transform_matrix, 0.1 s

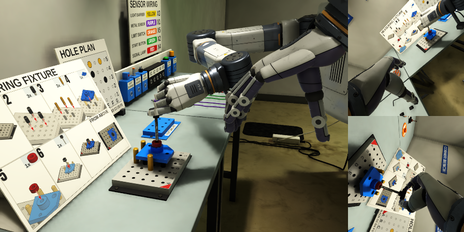R 556 -22 163, 67 -57 -47, 65 76 1, 17, tips 15 24 124, 15 68 125, 7 45 62, -10 43 56, -22 41 51. L 397 338 252, 0 0 -100, -87 50 0, 96, tips 15 12 123, 21 -106 124, 4 -106 125, -13 -107 122, -28 -104 102. Base. Camera 574 743 415, -7 -94 -33, -100 8 -1
right matrix: -0.349 0.652 0.673 0.556 0.308 0.758 -0.574 -0.022 -0.885 0.007 -0.466 0.163; gripper: 0.017; thumb: 0.015 0.024 0.124; index: 0.015 0.068 0.125; middle: 0.007 0.045 0.062; ring: -0.010 0.043 0.056; little: -0.022 0.041 0.051
left matrix: -0.497 -0.868 0.002 0.397 -0.868 0.497 -0.003 0.338 0.002 -0.004 -1.000 0.252; gripper: 0.096; thumb: 0.015 0.012 0.123; index: 0.021 -0.106 0.124; middle: 0.004 -0.106 0.125; ring: -0.013 -0.107 0.122; little: -0.028 -0.104 0.102
base: 0.000 0.000 0.000

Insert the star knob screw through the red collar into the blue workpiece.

right matrix: -0.339 0.649 0.681 0.556 0.306 0.761 -0.572 -0.022 -0.890 0.014 -0.457 0.162; gripper: 0.002; thumb: 0.017 0.043 0.118; index: 0.018 0.050 0.120; ring: -0.010 0.044 0.055; little: -0.021 0.041 0.052
